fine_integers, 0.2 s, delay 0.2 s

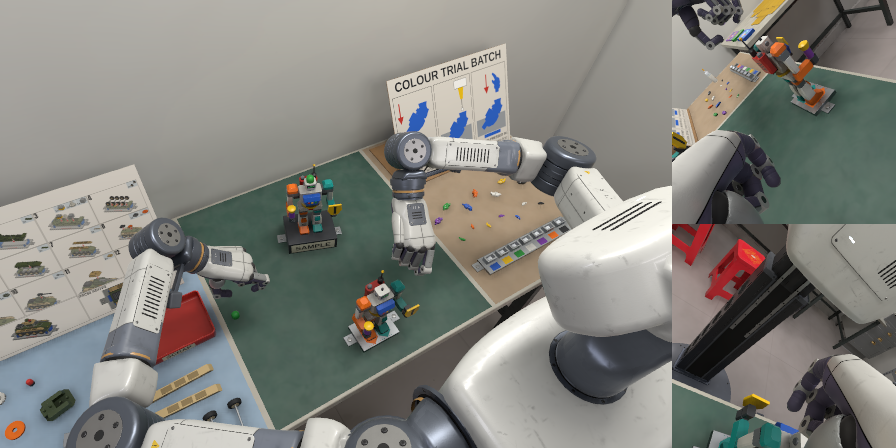R 381 -68 207, -6 15 -99, -97 24 9, 21, tips 17 22 106, 17 73 107, 6 44 74, -10 40 66, -21 39 59. L 515 239 128, -3 -10 -99, 32 94 -10, 23, tips 17 -21 106, 17 -73 107, 6 -44 74, -10 -40 66, -21 -39 59. Base. Camera 40 340 960, 51 -34 -79, -50 -87 5
38089,-6760,20697,-18920,24413,2342,2135,1671,2169,10628,1667,7253,10726,649,4354,7408,-1025,4019,6587,-2116,3945,5915,51451,23900,12773,-5161,-30813,1589,2272,1664,-2065,10613,1652,-7311,10731,623,-4363,7393,-997,-3988,6580,-2100,-3855,5914,0,0,0

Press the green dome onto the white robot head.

40250,-10182,19621,-15537,27292,3510,2153,1653,2151,10648,1666,7286,10725,651,4306,7392,-1032,4028,6514,-2083,3949,5930,54024,25771,6058,-6579,-30718,204,2256,1592,-2073,10613,1622,-7320,10732,625,-4363,7371,-1003,-3993,6573,-2147,-3881,5836,-10,8,0
